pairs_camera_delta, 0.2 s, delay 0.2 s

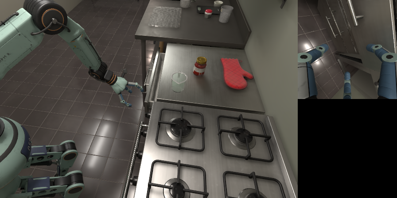R -87 -21 1054, 65 49 57, 41 41 -82, 106, tips 0 -61 147, 53 30 146, -53 30 146. Camera 1401, 0 -68 -74

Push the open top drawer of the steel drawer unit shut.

position x=+6 y=+9 z=+28 rotation rx=-0.2 ry=+0.8 rz=-1.4 grip=+1 thumb thumb_x=+0 thumb_y=+0 thumb_z=+0 index index_x=+0 index_y=+1 index_z=+0 middle middle_x=+0 middle_y=+1 middle_z=+0
